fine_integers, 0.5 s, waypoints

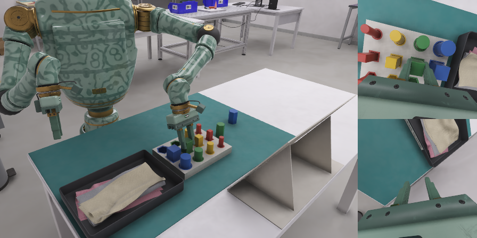R 496 -158 906, 34 0 -94, 94 0 34, 39. L 559 260 816, 29 11 -95, 35 -94 0, 29. Base. Camera 1296 -50 1367, -82 30 -49, 34 94 1
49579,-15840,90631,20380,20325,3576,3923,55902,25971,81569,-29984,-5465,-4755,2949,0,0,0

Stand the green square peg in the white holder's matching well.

49557,-15840,90646,20380,20325,3578,3923,55901,25952,80759,-29991,-5464,-4746,1925,-3,8,0
